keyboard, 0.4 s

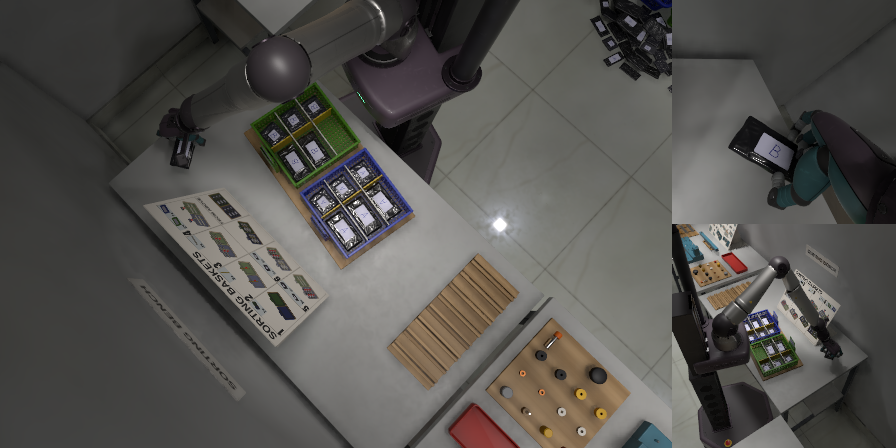R -400 1135 414, 8 100 1, -97 7 22, 30, tips 16 15 109, 16 77 108, 6 45 63, -10 43 56, -22 42 51. Base. Camera 1972, 0 99 16, 100 0 0

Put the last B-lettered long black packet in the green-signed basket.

> d52 r40 w47 i2 e20 l7 x15
